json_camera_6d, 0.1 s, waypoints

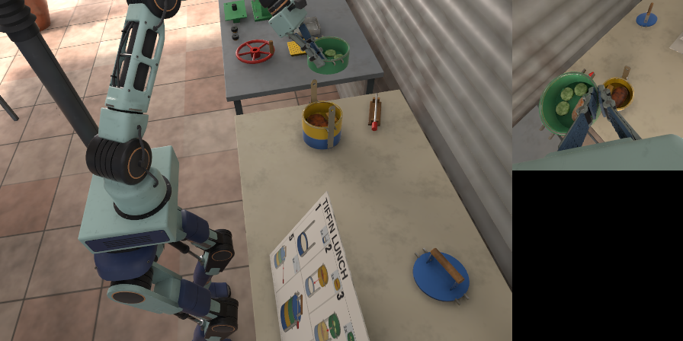R 189 -333 1129, 64 69 33, -48 70 -52, 6. Base. Camera 945, -12 -63 -77
{"arm": {"position": [0.189, -0.333, 1.129], "rotation": [0.592, -0.180, -0.785, -0.483, 0.701, -0.525], "gripper": 0.006}, "base": [0.000, 0.000, 0.000]}

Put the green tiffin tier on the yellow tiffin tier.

{"arm": {"position": [0.177, -0.287, 1.096], "rotation": [0.590, -0.178, -0.787, -0.483, 0.703, -0.522], "gripper": 0.000}, "base": [0.000, 0.000, 0.000]}
